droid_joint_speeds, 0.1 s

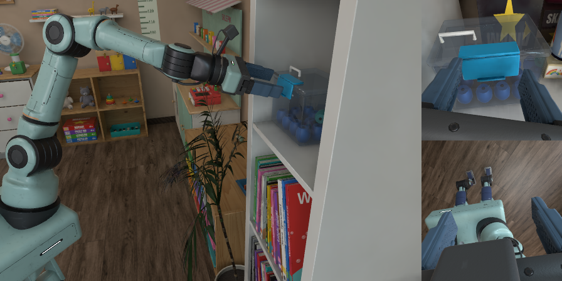R joints -66 -1 -36 78 -21 108 24, 286 -173 166, 0 0 -100, 0 -100 0, 94. L joints 15 6 4 92 78 -33 78, 512 496 138, 70 65 -29, 61 -76 -23, 69. Torso joints 337. Camera 784 -187 359, -49 74 -45, 84 54 -3

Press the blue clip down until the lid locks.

[0.00, 0.01, 0.00, 0.00, 0.00, 0.00, 0.00, 0.00, 0.07, 0.07, 0.06, -0.41, 1.29, 0.00, -2.39, 0.18, 0.000]
